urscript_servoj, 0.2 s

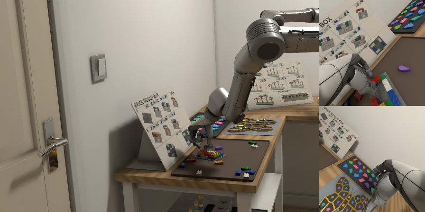R joints 34 103 -27 112 -93 58 -149, 526 -421 297, 0 0 -100, 100 0 0, 104, tips 9 -10 133, 25 112 135, 7 113 135, -11 113 131. L joints 92 38 -126 93 28 -24 102, 708 65 36, 0 0 -100, -90 44 0, 6, tips 17 -35 122, 19 -67 124, 7 -47 75, -11 -44 66. Torso joints 721. Camera 469 1637 528, 24 -95 -19, -97 -23 -6
servoj([0.6006, 1.7982, -0.4643, 1.9588, -1.6145, 1.0181, -2.6081]) # right
rq_move(0) # right
set_thumb([0.009, -0.010, 0.133]) # right
set_index([0.025, 0.112, 0.135]) # right
set_middle([0.007, 0.113, 0.135]) # right
set_ring([-0.011, 0.113, 0.131]) # right
servoj([1.6037, 0.6636, -2.1950, 1.6216, 0.4940, -0.4198, 1.7810]) # left
rq_move(240) # left
set_thumb([0.017, -0.035, 0.122]) # left
set_index([0.019, -0.067, 0.124]) # left
set_middle([0.007, -0.047, 0.075]) # left
set_ring([-0.011, -0.044, 0.066]) # left
set_torso([0.721])

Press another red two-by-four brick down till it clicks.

servoj([1.6047, 0.6617, -2.1962, 1.6202, 0.4970, -0.4191, 1.7806]) # left
set_thumb([0.017, -0.034, 0.123]) # left
set_index([0.018, -0.067, 0.124]) # left
set_middle([0.007, -0.047, 0.080]) # left
set_ring([-0.011, -0.044, 0.071]) # left
